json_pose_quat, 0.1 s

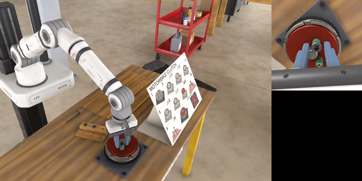R 749 36 103, -1 0 -100, -36 -93 0, 29. Base. Camera 1215 -395 803, -56 60 -57, 72 69 3
{"arm": {"position": [0.749, 0.036, 0.103], "rotation": [0.001, -0.983, 0.184, 0.003], "gripper": 0.029}, "base": [0.000, 0.000, 0.000]}

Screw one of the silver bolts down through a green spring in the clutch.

{"arm": {"position": [0.749, 0.036, 0.102], "rotation": [0.000, -0.998, 0.070, 0.003], "gripper": 0.000}}
